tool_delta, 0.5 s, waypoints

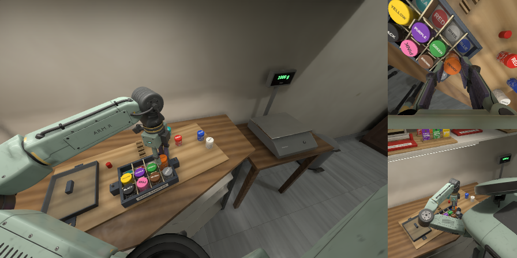R -132 422 334, 0 100 0, 28 0 96, 37. Base. Camera 1354, 0 64 77, 100 0 0

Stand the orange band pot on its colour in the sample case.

R500500527500500500497
